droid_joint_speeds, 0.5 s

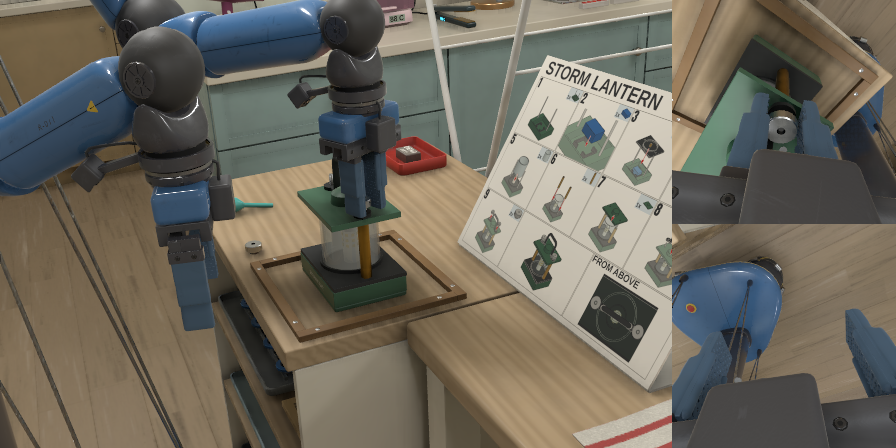R joints 27 -13 128 0 -114 -27, 312 -334 160, 1 0 -100, 0 -100 0, 94. L joints -38 31 68 0 -99 -14, 507 -114 145, 0 0 -100, -79 -61 0, 25. Torso joints 841. Base. Camera 404 -1068 539, 6 91 -40, 99 -10 -8

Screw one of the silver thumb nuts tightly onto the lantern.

[0.00, 0.00, 0.00, 0.00, 0.00, 0.00, 0.00, -0.02, -0.05, 0.08, 0.00, -0.03, -2.17, 0.85, 0.000, 0.000, 0.000, 0.000]
